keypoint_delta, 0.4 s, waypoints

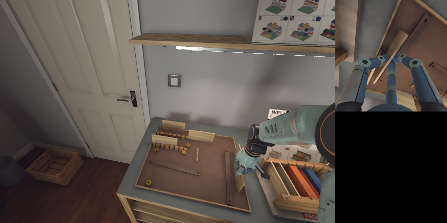R 353 624 347, 0 100 0, -96 0 26, 7, tips 0 -15 147, 11 6 147, -6 4 147. Base. Camera 1574, 0 60 80, 100 0 0

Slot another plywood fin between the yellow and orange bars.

R500498500493500502507500498t500510495i487493493m509493492 B500500500
